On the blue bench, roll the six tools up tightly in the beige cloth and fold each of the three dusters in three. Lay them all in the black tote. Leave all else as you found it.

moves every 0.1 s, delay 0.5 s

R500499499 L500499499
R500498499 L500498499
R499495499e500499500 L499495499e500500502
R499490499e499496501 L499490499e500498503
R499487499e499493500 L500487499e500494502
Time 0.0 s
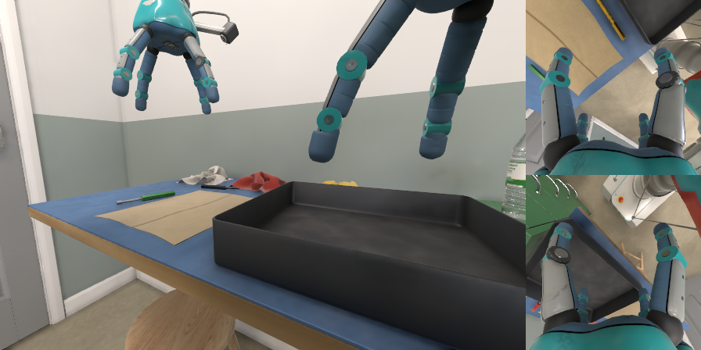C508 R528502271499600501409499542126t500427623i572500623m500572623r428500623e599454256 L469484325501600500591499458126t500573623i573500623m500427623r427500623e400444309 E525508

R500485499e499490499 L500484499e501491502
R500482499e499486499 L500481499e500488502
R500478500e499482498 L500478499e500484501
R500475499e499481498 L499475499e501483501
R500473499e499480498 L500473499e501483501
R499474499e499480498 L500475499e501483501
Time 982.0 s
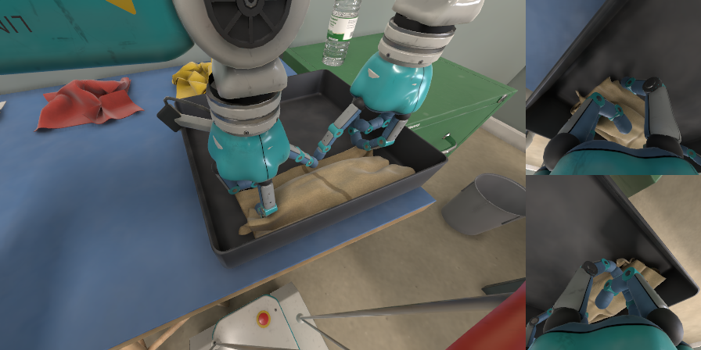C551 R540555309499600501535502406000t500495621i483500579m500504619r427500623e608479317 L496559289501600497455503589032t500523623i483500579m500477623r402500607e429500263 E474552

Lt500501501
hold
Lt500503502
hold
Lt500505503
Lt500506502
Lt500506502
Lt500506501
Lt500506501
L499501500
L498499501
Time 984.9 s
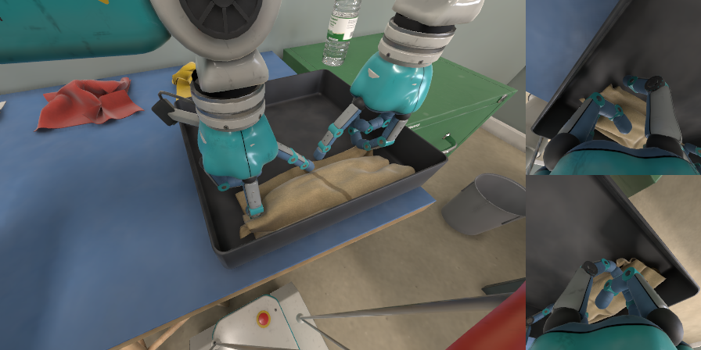C551 R540555309499600501535502406000t500495621i483500579m500504619r427500623e608479317 L493558289502600497465504593041t500528623i483500579m500473623r402500607e426499263 E474552

hold
L501501499
L501503498
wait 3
L501501497500500501500t500499500
L502501495501500501500
hold
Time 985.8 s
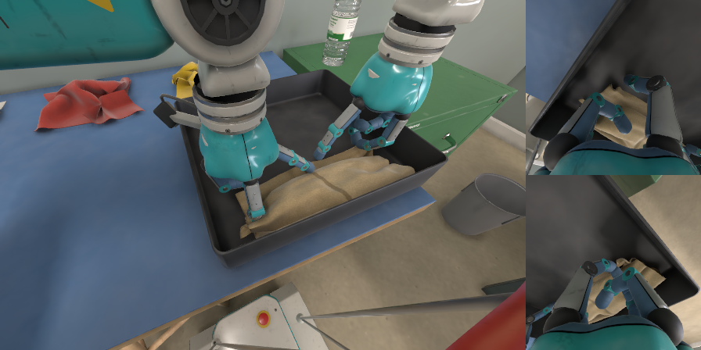C551 R540555309499600501535502406000t500495621i483500579m500504619r427500623e608479317 L493559289502600497465503593043t500528623i483500579m500472623r402500607e426499263 E474552

Lt500497499
L500500497500500500500t500496499
Lt500495498
Lt500498500
L500500499t500493501m500510501
Lt500486502m500509501
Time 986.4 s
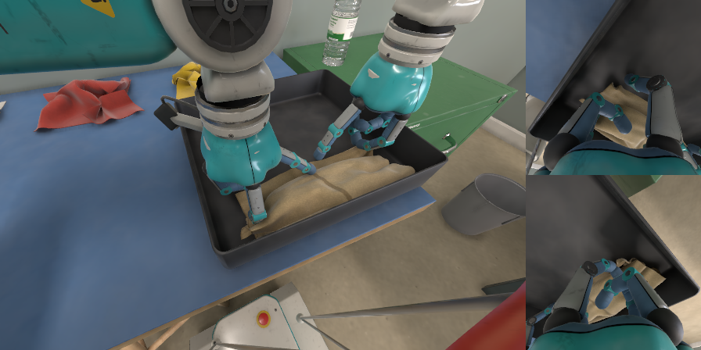C551 R540555309499600501535502406000t500495621i483500579m500504619r427500623e608479317 L494559288501600499464501593043t500529623i483500579m500473623r402500607e427499263 E474552

Lt500487502m500509501
Lt500484499m500510501
Lt500482496m500511499
Lt500479493m500513498
Lt500495497m500514496
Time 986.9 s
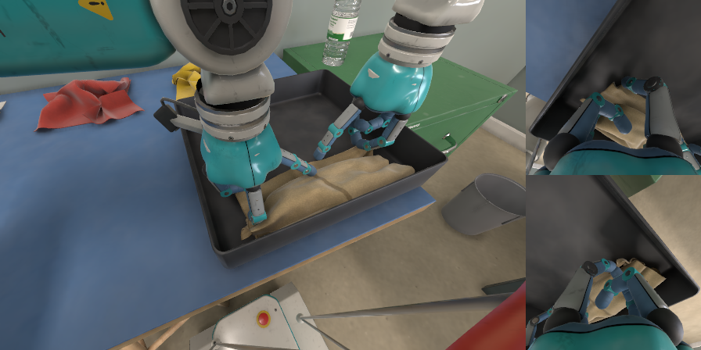C551 R540555309499600501535502406000t500495621i483500579m500504619r427500623e608479317 L494559287501600498465502593029t500520624i483500579m500477624r402500607e426499263 E474552

Lt500505500m500515495
Lt500509502
Lt500504501m500512496
Lt500500499
hold
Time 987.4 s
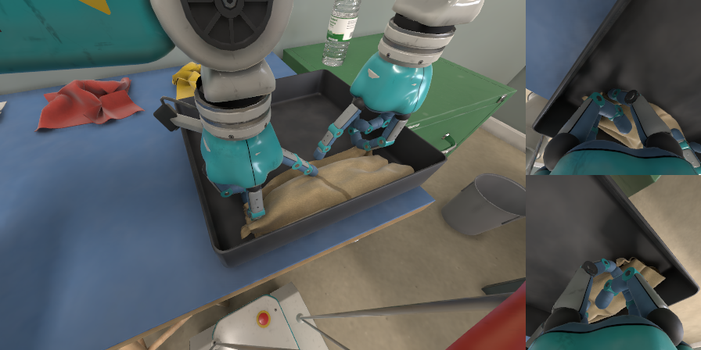C551 R540555309499600501535502406000t500495621i483500579m500504619r427500623e608479318 L494558287501600498465502594000t500496620i483500579m500482626r402500607e426499263 E474552

hold
L499500501
L499499500
L500498500
hold
L500499500
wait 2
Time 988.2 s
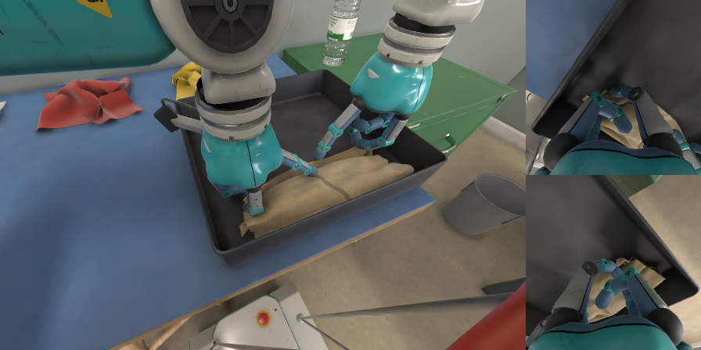C551 R540555309499600501535502406000t500495621i483500579m500504619r427500623e608479318 L494559287501600498465502593001t500504621i483500579m500490624r402500607e426499263 E474552

hold
Lm500511492
hold
Lm500511492
Lm500512492
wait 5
R500499500 L500497500
R499499501 L500496501
R498498502 L499495503
R498498503 L498494504
R498498504 L498493504
R498498504 L499493503
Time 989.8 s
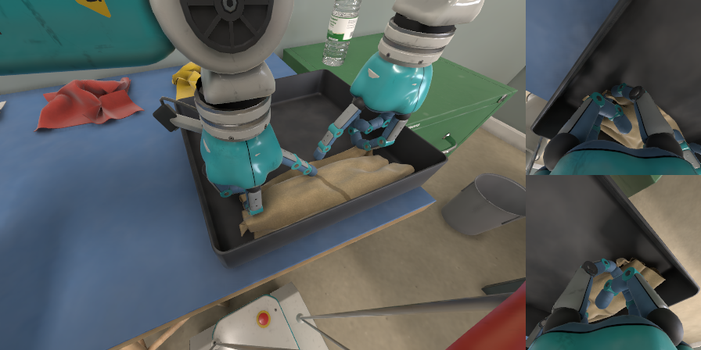C551 R540555309499600501535502406000t500495621i483500579m500504619r427500623e608479317 L494558287501600499464501593000t500505621i483500579m500492622r402500607e426499263 E474552

R498498503 L499494503
R499498503 L498494504
R499497504 L497495505
R498497504 L497496506
R498498503 L497496506
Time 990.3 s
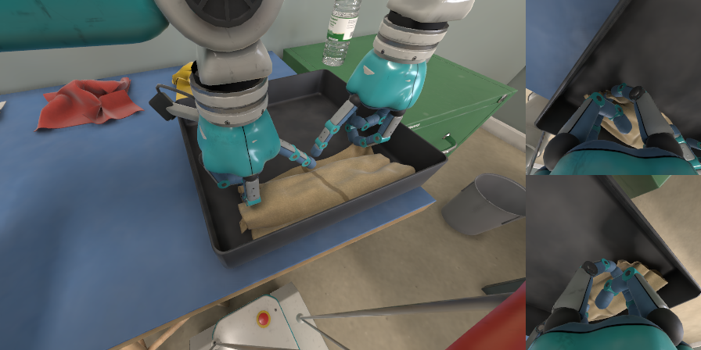C551 R539555311499600501535501406000t500495621i483500579m500504619r427500623e607479318 L493556289501600499464501593000t500505621i483500579m500492622r402500607e426497263 E474552

R498498503 L497495505
R498497504 L498495505
R499497504 L498496505
R499498503 L498497505
R499498502t500505497 L498497504
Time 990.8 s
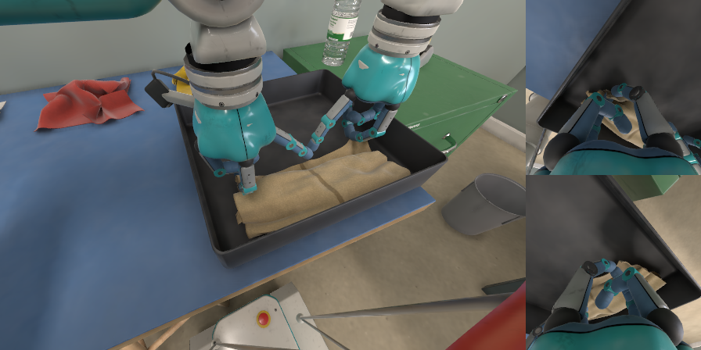C551 R538554313499600501535502406000t500495621i483500579m500503618r427500623e606478319 L492554292501600499464502593000t500505622i483500579m500492622r402500607e426496264 E474552

R499498501 L498497503
R499498501 L498497502
hold
L500498500
hold
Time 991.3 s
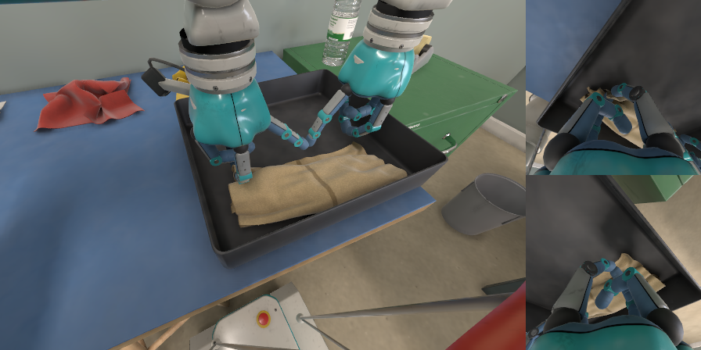C551 R537553316499600501535502406000t500495622i483500579m500503618r427500623e606478319 L491553295501600499464502593000t500505622i483500579m500492622r402500607e426494265 E474552

hold
Rt500495500m500509505r493500496
Rt500483502m500512503r483500490
Rt500483501r482500489
Rt500484500m500511501r486500491
Rt500492498m500513502
Rm500514502
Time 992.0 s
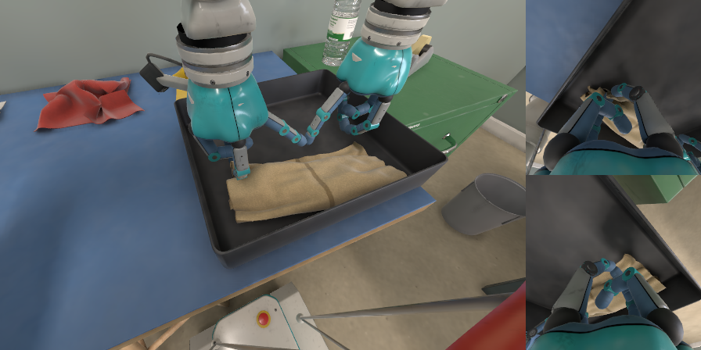C551 R537553316499600501535502406000t500494622i483500579m500503618r427500623e605478319 L490552296501600499464502593000t500505622i483500579m500492622r402500607e425494265 E474552

Rt500497500m500512502
Rt500496502m500508501
hold
Rt500498501
hold
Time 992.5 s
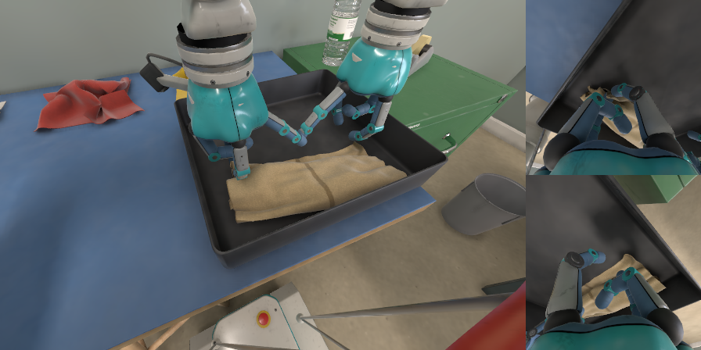C551 R537553316499600501535502406032t500475622i483500579m500520622r408500612e605478319 L490552296501600499464502593000t500505622i483500579m500492622r402500607e425494265 E474552

hold
Rr494500495
hold
hold
hold
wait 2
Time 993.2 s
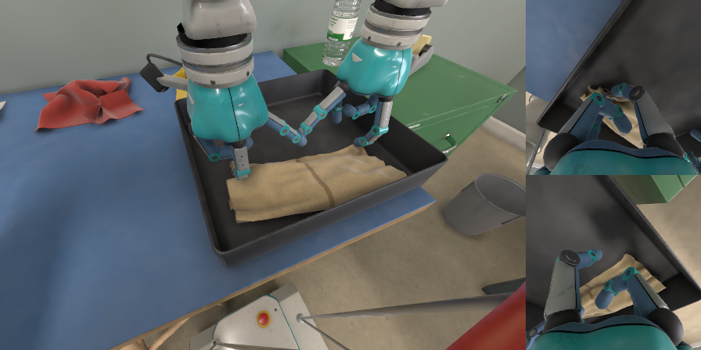C551 R537553316499600501535502406046t500470623i483500579m500530623r408500611e605478319 L490552296501600499464502593000t500505622i483500579m500492622r402500607e425494265 E474552

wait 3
R501500499
R502502499499501500500
R503504498499502499500
R503505498499503499500
R503506498499503500500
R503506498499503500500
R503505497
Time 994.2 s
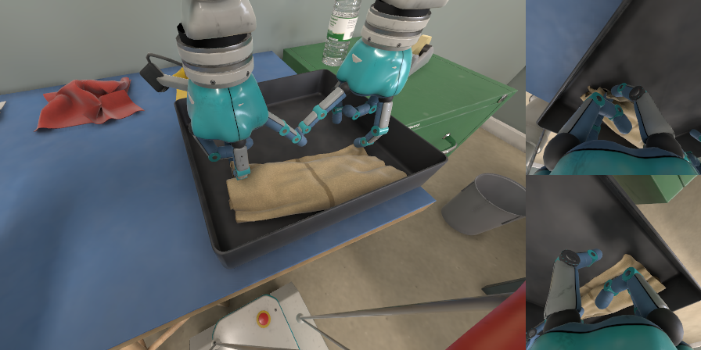C551 R537554316499600501534501406046t500470623i483500579m500530623r402500607e606478319 L490552296501600499464502593000t500505622i483500579m500492622r402500607e425494265 E474552

R502504496500502500500
R503503495
R503502494
R504500493
R504499493
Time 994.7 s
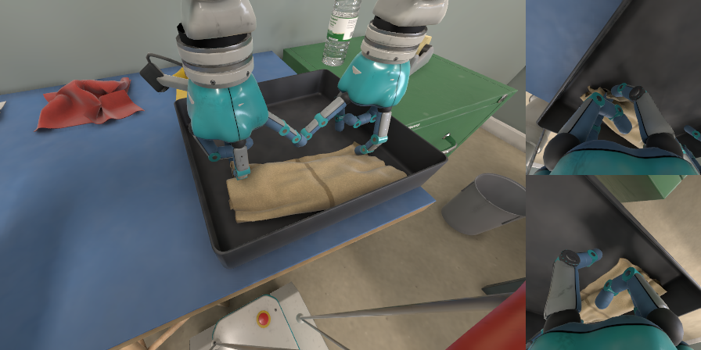C551 R539558315500600499529499404046t500470623i483500579m500530623r402500607e606480318 L490552296501600499464502593000t500505622i483500579m500492622r402500607e425494265 E474552

R503499493
R503499494
R503499495
R502499496
hold
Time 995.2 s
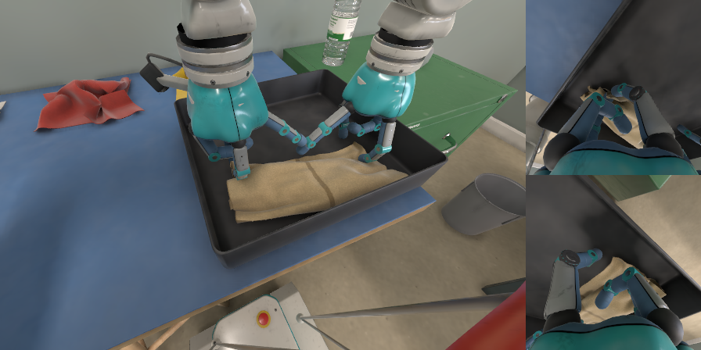C551 R540559312500600499529499404046t500470623i483500579m500530623r402500607e608481317 L490552296501600499464502593000t500505622i483500579m500492622r402500607e425494265 E474552

hold
hold
R500501499
R500502498
hold
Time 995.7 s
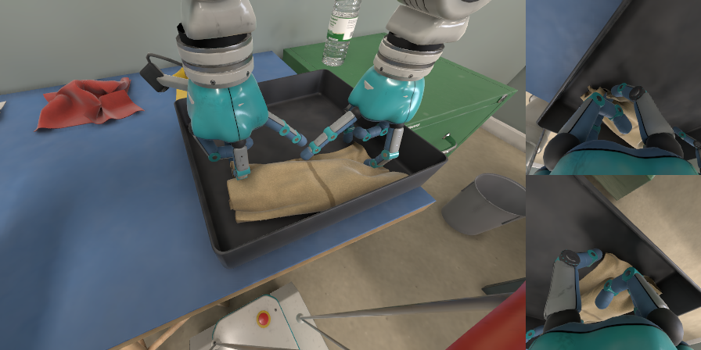C551 R541559310500600499528499404046t500470623i483500579m500530623r402500607e609481317 L490552296501600499464502593000t500505622i483500579m500492622r402500607e425494265 E474552

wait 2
Rt500517500m500491502
Rt500517501
Rt500518500m500491502
Rt500517496m500489500
Rt500512496m500487499
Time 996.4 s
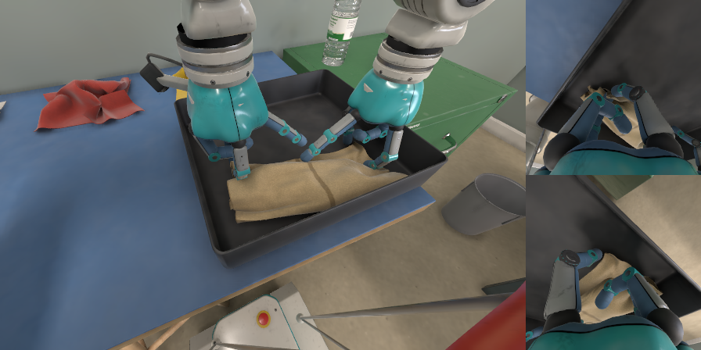C551 R541560309500600499529499404045t500470623i483500579m500529623r402500607e608482317 L490552296501600499464502593000t500505622i483500579m500492622r402500607e425494265 E474552

Rt500507497m500486497
Rm500485496
Rm500486496
hold
Rt500501499m500492497
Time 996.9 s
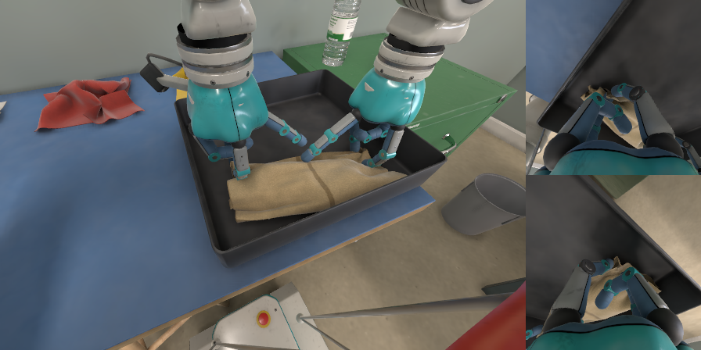C551 R541559309500600498529498404012t500496622i483500579m500522626r402500607e608481317 L490552296501600499464501593000t500505622i483500579m500492622r402500607e425494265 E474552

Rt500502498
Rt500503498
hold
R500499501t500503498
R500497501
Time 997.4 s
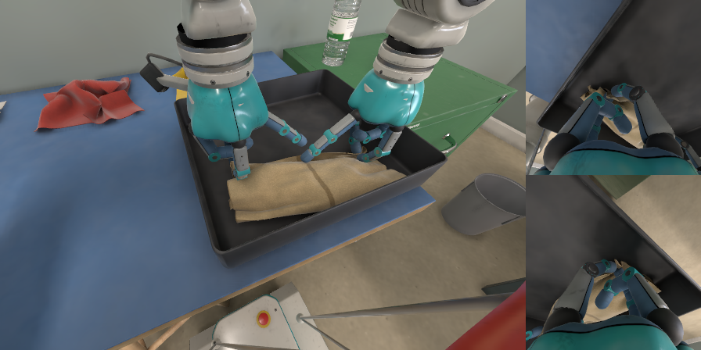C551 R541560309500600499529499404001t500496621i483500579m500510624r402500607e608482317 L490552296501600499464501593000t500505622i483500579m500492622r402500607e425494265 E474552

R500495501
R499494501
R498494501
R498494502
R498494502
R499494503
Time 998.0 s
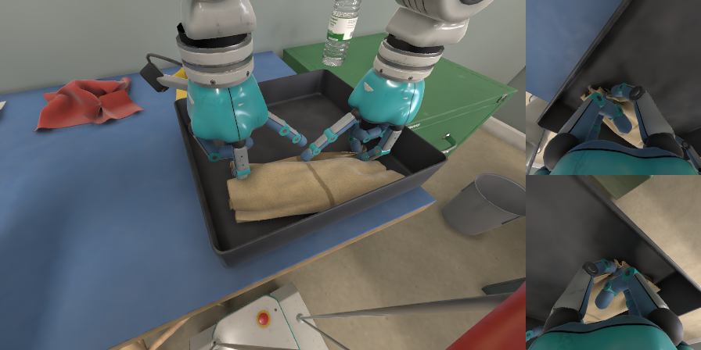C551 R541559309500600499529499404000t500496621i483500579m500510624r402500607e609481317 L490552296501600499464502593000t500505622i483500579m500492622r402500607e425494265 E474552

R499494503
R498495503
R497495503
R497495504
R498495504500500500500
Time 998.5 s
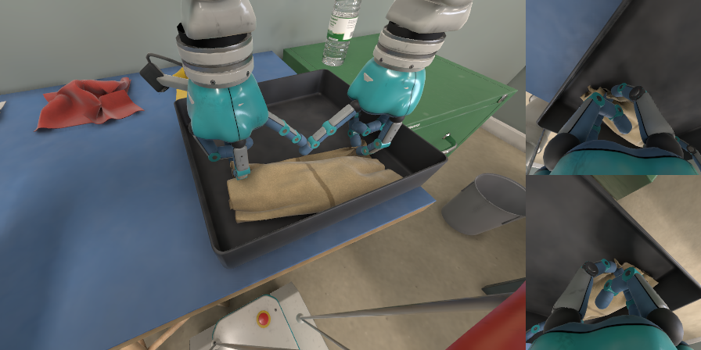C551 R540556311500600499529499404000t500496621i483500579m500510624r402500607e608480317 L490552296501600499464502593000t500505622i483500579m500492622r402500607e425494265 E474552

R498496504
R498496504
R498496504
R499497504
R499497503
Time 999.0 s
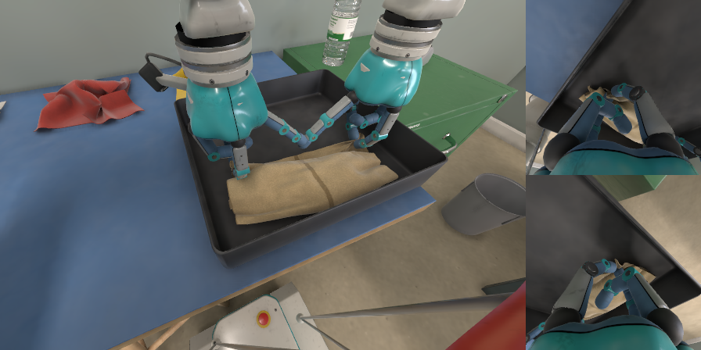C551 R539555313501600499529499404000t500497621i483500579m500510624r405500609e607479318 L490552296501600499464502593000t500505622i483500579m500492622r402500606e425494265 E474552

R499497503
R499498502
hold
R500498500
hold
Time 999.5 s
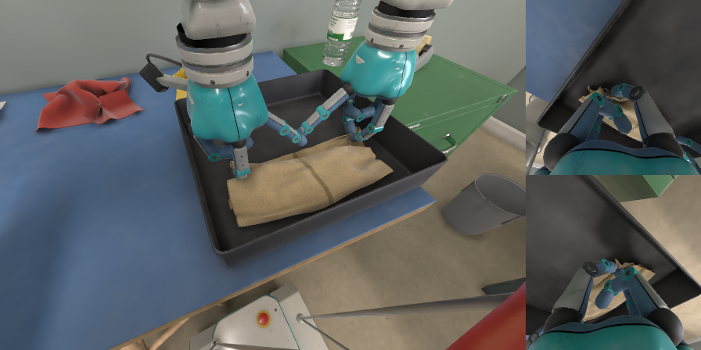C551 R538554315500600499529499404000t500497621i483500579m500510624r402500607e606478319 L490552296501600499464502593000t500505622i483500579m500492622r402500606e425494265 E474552

hold
R500498502 L499498502
R498498504 L498498504
R497498506 L497498506
R496498508 L496498508
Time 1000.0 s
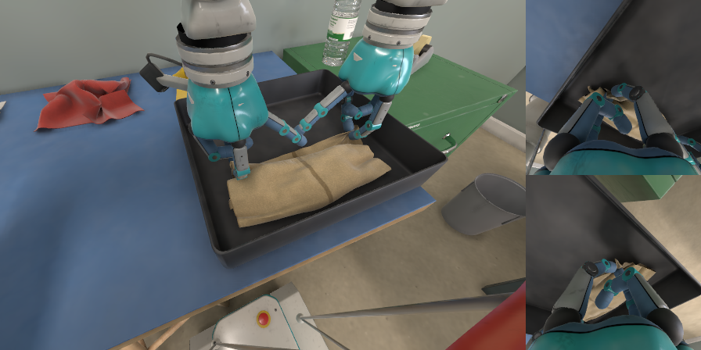C551 R538553316500600499528499404000t500497621i483500579m500510624r402500607e606478319 L490552296501600499464502593000t500505622i483500579m500492622r402500606e425494265 E474552

R496498509 L495497509
R496498508 L495497509
R495497508 L495498510
R495497509 L496498509
R496498509 L496498509
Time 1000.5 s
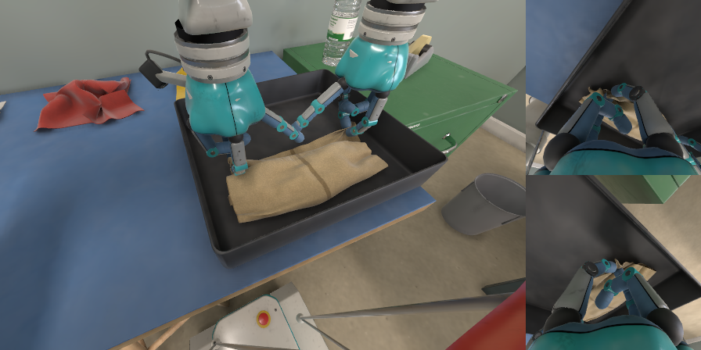C551 R537553319500600499528499404000t500497621i483500579m500510624r402500607e605478320 L489552299501600499464502593000t500505622i483500579m500492622r402500606e426493265 E474552

R496498509 L496498509
R496498509 L496498509
R496498508 L495497509
R495497509 L495497509
R495497509 L495497509
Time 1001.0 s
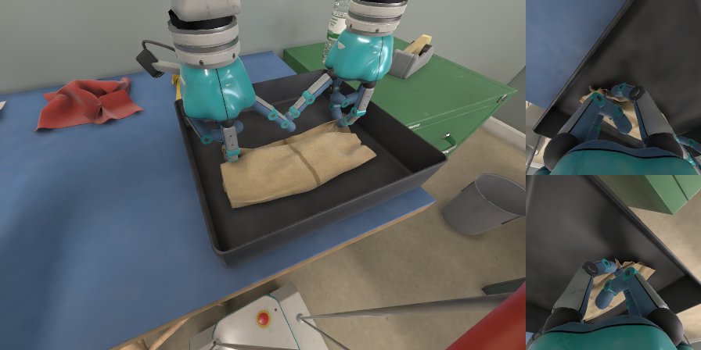C551 R534553324500600499528499404000t500497621i483500579m500510624r402500607e602478321 L486551305501600499464502593000t500505622i483500579m500492622r402500606e426492266 E474552

R496497509 L496497508
R496498508 L496498508
R496498509 L496498509
R496497509 L495498509
R496497509 L495497509
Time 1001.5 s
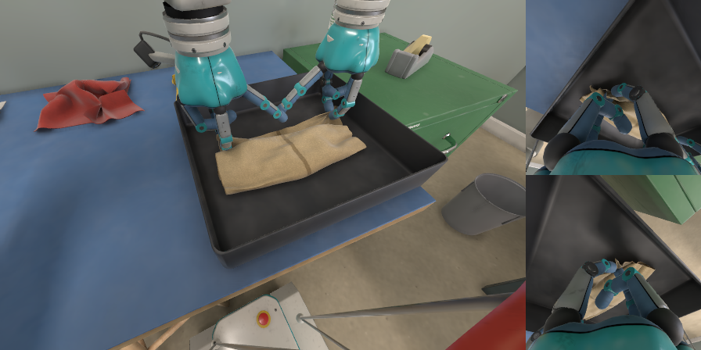C551 R532552329501600499528499404000t500497621i483500579m500510624r402500607e600478322 L484551309501600499464502593000t500505622i483500579m500492622r402500606e427490266 E474552

R496498508 L496497509
R496498508e494497503 L496498508
R496497507 L496498507
R497497505 L497498505
R499498503 L499498504
